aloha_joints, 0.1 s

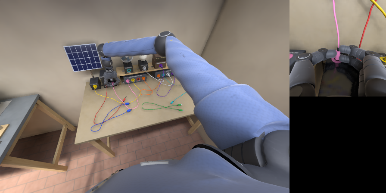R joints 91 8 -104 70 -71 1 62, 906 99 892, 10 7 -99, -3 100 7, 5, tips 0 -14 158, 15 12 158, -15 15 159. Torso joints 738. Base. Head -15 49. Camera 132 -23 1551, 63 -17 -76, -26 -97 0
[1.581, 0.131, -1.810, 1.220, -1.240, 0.023, 1.080, 0.03, 0.000, -0.014, 0.158, 0.015, 0.012, 0.158, -0.015, 0.015, 0.159, 0.738, 0.000, 0.000, 0.000, -0.260, 0.856]

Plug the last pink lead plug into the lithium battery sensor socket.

[1.582, 0.134, -1.808, 1.227, -1.242, 0.021, 1.085, 0.16, 0.000, -0.025, 0.158, 0.015, 0.023, 0.160, -0.015, 0.023, 0.160, 0.738, 0.000, 0.000, 0.000, -0.260, 0.856]
